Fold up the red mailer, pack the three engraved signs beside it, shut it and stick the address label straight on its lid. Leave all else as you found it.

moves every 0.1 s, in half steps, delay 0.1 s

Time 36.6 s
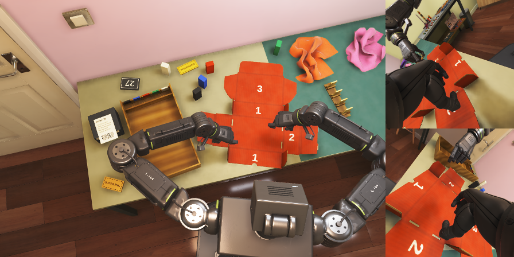C572 R568835357502600499401502516022t513515590i513564591m505537562r492534556l482533550e648787307 L514835341498600500400498509022t513485590i513436591m505463562r492466555l482467550e426777316

R486498497
hold
hold
hold
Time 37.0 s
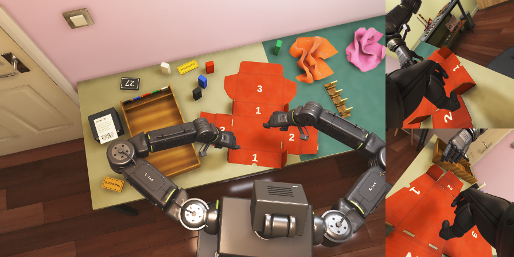C572 R565835357500600499401501516022t513515590i513564591m505537562r492534556l482533550e646786310 L516835337500600500400500509022t513485590i513436591m505463562r492466555l482467550e425777315

Rt500499501i500502501
Rt500491508i500512505m500503510r500500505l501499501
Rt500478511i501529505m498523530r498506523l501498512
Rt500466505i503537499m498555532r496540540l497517534
Rt499464491i505531493m499567516r494567529l493553532
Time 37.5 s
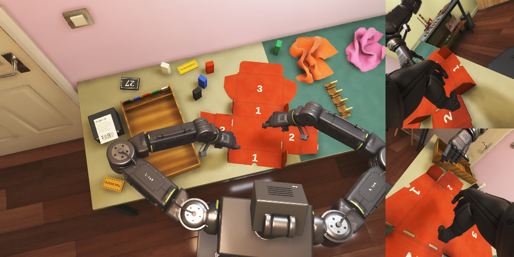C572 R565835357500600499401500516054t514500601i513585597m504548585r493536572l483531558e646786310 L516835337500600500400500509022t513485590i513436591m505463562r492466555l482467550e425777315

Ri504518493m500548500r500567507l491571505
Rm501522494r501540491l494554486
Rm500509496r503516492l499522486
Rt500498497r502506496l501506493
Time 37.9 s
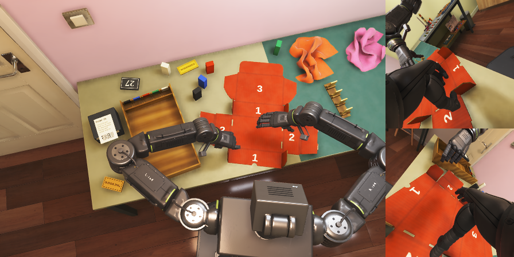C572 R565835357500600499401500516080t513470591i518610590m503607593r487607590l474601574e646786310 L516835337500600500400500509022t513485590i513436591m505463562r492466555l482467550e425777315

Rt500499499l500503496 Lt500501501i500499502
Rm500501499l500502497 Lt501504507i499494508
Lt502513513i499485513
Lt500521512i499481510
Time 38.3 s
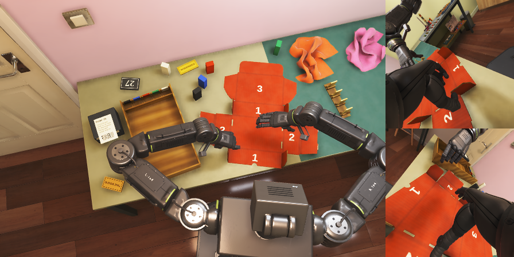C572 R565835357500600499401500516080t513469589i518610590m503611591r490611588l475604572e646786310 L516835337500600500400500509028t514487595i513431597m505463562r492466555l482467550e425777315

Lt501521505i501486504
Lt498513500i501491500
hold
hold
hold
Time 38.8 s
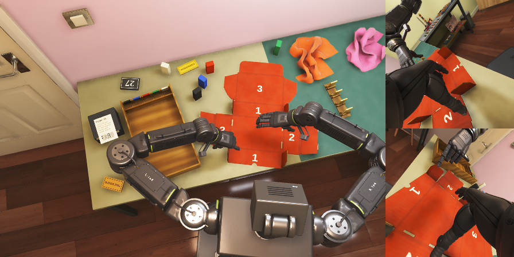C572 R565835357500600499401500516080t513469589i518610590m503611591r490611588l475603572e646786310 L516835337500600500400500509061t513510603i513411604m505463562r492466555l482467550e425777315

R472516501 L502502496t500495501i500511501
R448538503 L504504496500502500500t500489501i500516501
R442568504 L505506493t500485501i500515501
R460590502502500500500 L505506493t500488500i500513500
R482604500 L505506493500502500500t500488500i500512500
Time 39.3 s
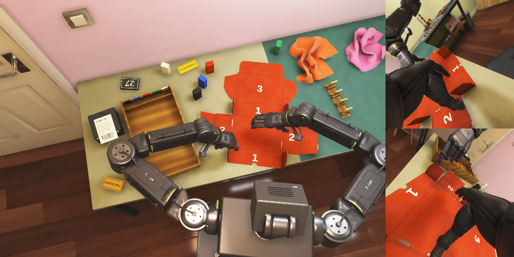C572 R559840358500600499401501516080t513469589i518610590m503611591r490611588l475603572e642789313 L516835337500600500400500509043t513500605i513426605m505463562r492466555l482467550e425777315

R494604497 L505506493500504500500t500488500i500505500
R500586496 L505506493i500504500
R500564498e488528499 L505506493t500491499i501511499m500500499r500500499
R500548498e490518501 L505506493500502500500t500502500i500502500m501500500r499500500
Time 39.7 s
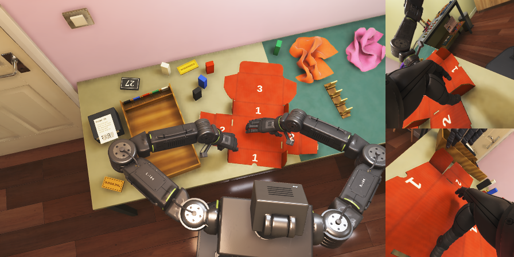C572 R556856358500600499401501516080t513469589i518610590m503611591r490611588l475603572e638798314 L517836336500600500401500511024t513486605i513436605m505463562r492466555l482467550e426778316

R500542498 L505506493t500498500i500502500m500500501r499500500
R502530498 Lt500501500i499496500m500500501r500500501
Lt500499500
R502524498i500499501m500496504
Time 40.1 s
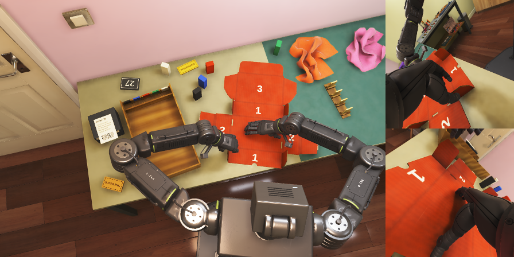C572 R556861358499600501401499516080t512468588i518611589m503613588r490611588l475603572e637800314 L518837335500600500401500512019t513484604i513440605m505463563r491466555l482467550e427778317

Ri500498501 L500502502
Rm500495505
hold
Ri500498502m500494506
hold
Ri499497502m500493507 L500500502
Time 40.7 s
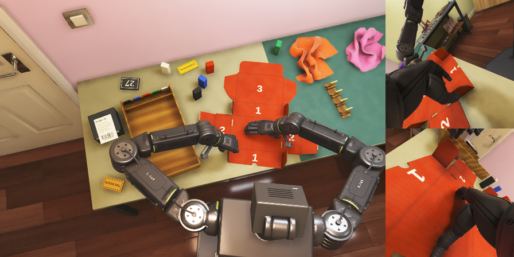C572 R556861358499600501401499516080t513468588i518611589m504613588r490611588l475604572e637800314 L518838335500600500401500512020t513484604i513438605m505463563r492466556l482467550e427779317

Rt501501502
Rm500492507
hold
Rm500491508
hold
Rt500502502m500490508
L500506502t500495500i500504500
Ri500499501m499489507 L500516502
L500526502t500495500
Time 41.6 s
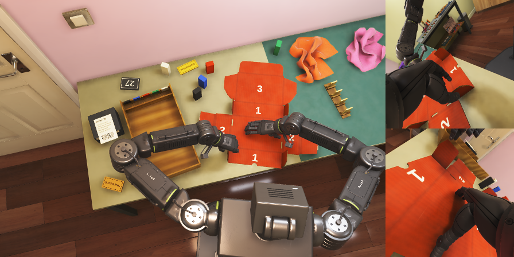C572 R556861358498600502401498516080t513468588i517609590m504613590r490611588l475604571e637800313 L518838335500600500401500512017t513481604i513440605m505463563r492466556l482467550e427779317

L500532500t500496500i500504500
Rm499488507 L498534500t500496500
Ri500500501 L498534500t500496500i500504500
Rt500502503 L498528502t499496500i500504500
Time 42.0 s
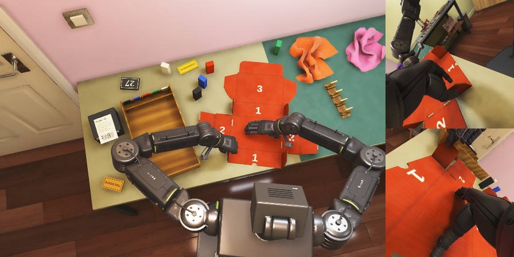C572 R556861358498600502401498516080t513468588i517609590m503613590r490611588l475604571e637800313 L518843335500600500401500512010t513476604i513444605m505463563r492466556l482467550e427781318

Rm500487507 L500518502t499496500i500504500
Ri501500500 Lt499496500i500504500
Rt500503503 Lt500496500i500504500
Rm499486508 Lt500496500i500504500
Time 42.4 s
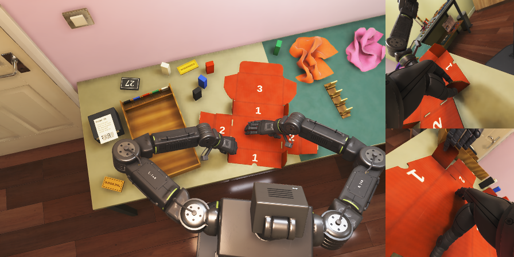C572 R556861358498600502401498516080t513468588i517610590m504612590r490611588l475604571e637800314 L517846335500600500401500512003t512471605i513448605m505463563r492466556l482467550e428782318

Lt500495500i500504500
Rm499485508 Lt500495500i500504500
Ri501499499 Lt500495500i500504500
Lt500497500i500505500
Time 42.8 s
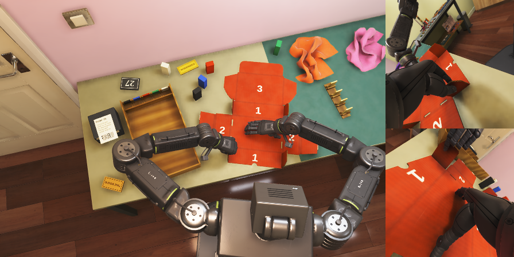C572 R556861358498600502401498516080t513468588i518610590m503612590r490611588l474604571e637800314 L517846335500600500401500512000t512467605i513453606m505463563r492466556l482467550e428782318

Rm499484508 Lt501491497i501508497m500500499r500500499
Lt503481491i504519491m500500497r500500497l501500498
Rt500504504i500501501 Lt504471484i506526484
Rm500483509 Li506526484m500500497l501500498
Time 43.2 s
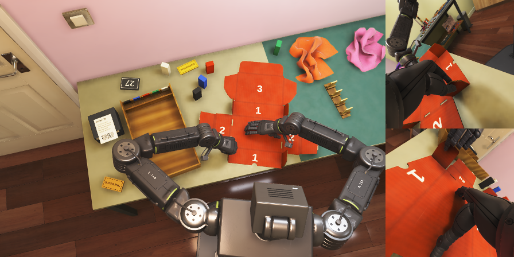C572 R556861358498600502401498516080t513468588i518609589m503612590r490611588l474605571e637800314 L517846336500600500401500512000t513465604i514455605m505463561r492466554l482467549e428782318

Ri499500500 Lt504472484i506527484m500500497r500500498l500500498
Lt504472485r500500498
Lm500500497r500500498l500500498
Rm499482509
Lm500500497r500500498l501499498
hold
Rm500481509 L502498502
L505492510m500499498r500499498l500500498
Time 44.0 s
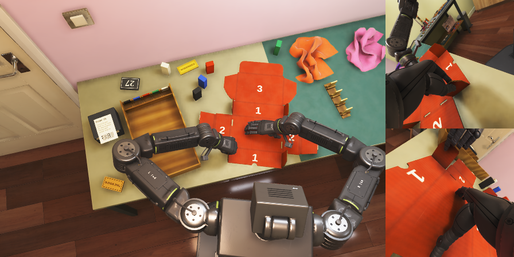C572 R556861358498600502401498516080t513468588i518610589m503612590r490611588l474605571e637800314 L517846336500600500401500512000t513464604i514455605m505463555r492466550l483466545e428782318

Rt500505505 L510488519
Rm500480510 L511484531
L510482541e516490519
L511486547e518490520
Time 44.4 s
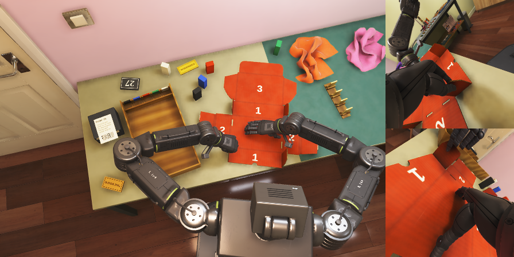C572 R556861358498600502401498516080t513468588i518610589m503612590r490611588l474605571e637800314 L518845338500600499401500512000t513464604i514455605m505462553r492466548l482466543e429782319

Rt500505505 L509490553r500499499l500499500e518492520
Rm500479510 L510498555e522500522
L510506557e520504520
L510514555e524508522
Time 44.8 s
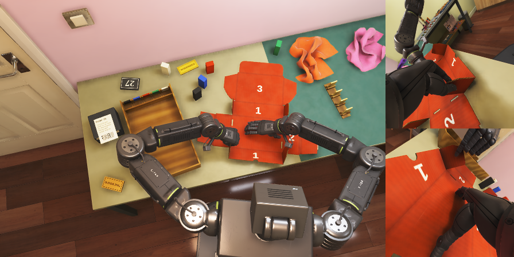C572 R556861358498600502401498516080t512468588i517610589m503612590r490611588l474605571e637800314 L520843345500600499401500512000t514464604i514455605m505462553r492465547l482465543e432781322

L507520554e522508520
Rt501506505m500478509 L507528550
L505534546
L504540542
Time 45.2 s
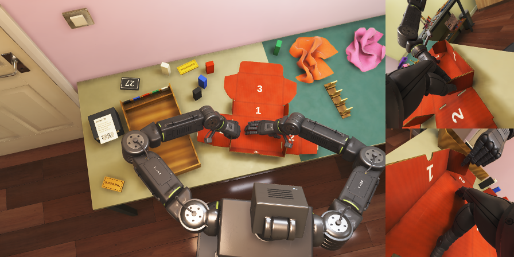C572 R556861358498600502401498516080t512468588i517610589m503612590r490611588l474605571e637800314 L521845353500600499401500512000t514464604i514455605m505462553r492465547l482465543e436782326

L503536530
Rm501477509 L499512508
Rm501477510 L495488486
L493472469
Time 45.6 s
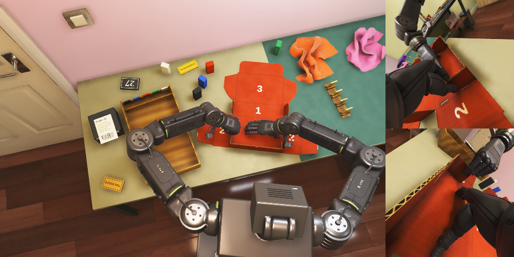C572 R556861358498600502401498516080t513468588i517610589m503612590r490611588l474605571e637800314 L522849358500600499401500512000t514464604i514455605m505462553r492465547l482465543e438785328

L491468455
L493472446
Rm500476510 L493480448
L496488464
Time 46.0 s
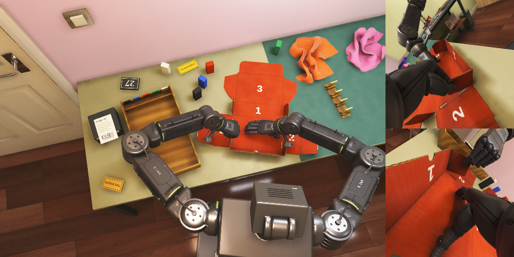C572 R556861358498600502401498516080t513468588i517610589m504612590r490611588l474605571e637800314 L521844352500600500401500512000t513464604i514455605m505462553r492465547l482465543e434782325

hold
Rt500506506
hold
Rm500475510
